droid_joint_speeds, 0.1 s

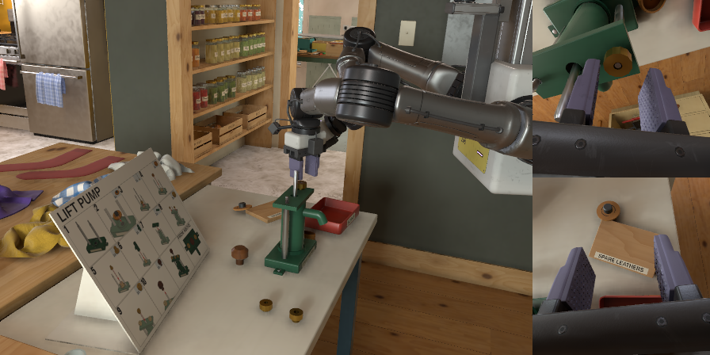R joints 112 40 -126 134 39 -86 -59, 495 -213 213, 75 -25 -62, -32 -95 0, 57. L joints 104 17 -107 98 102 -76 -151, 494 11 203, 0 0 -100, -76 -65 0, 39. Torso joints 304. Base. Camera 534 1226 617, 4 -94 -33, -100 -5 3

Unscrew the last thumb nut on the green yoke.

[0.00, 0.01, 0.00, 0.00, 0.00, 0.00, -0.01, 0.39, -0.13, -0.02, -0.05, -0.03, -0.13, 0.08, 0.01, 0.58, 0.000, 0.000, 0.000, 0.00]
